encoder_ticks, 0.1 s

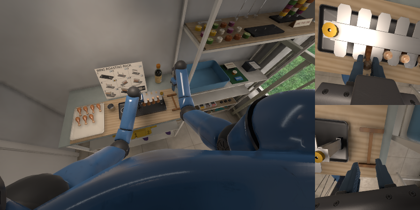R joints 9 31 79 0 -110 155, 601 -298 214, 0 0 -100, 27 -96 0, 36. L joints -24 17 94 -6 -97 23, 549 28 187, 26 0 -97, 0 -100 0, 21. Torso joints 845. Base. Head -14 60. Camera 94 -16 904, 49 -12 -87, -24 -97 0
2149,2398,2943,2046,801,3814,36,1771,2244,3115,1979,940,2305,21,845,0,0,2048,1889,2731

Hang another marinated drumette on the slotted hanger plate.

2149,2398,2943,2046,801,3814,36,1782,2276,3066,1981,962,2297,20,845,0,0,2048,1889,2730
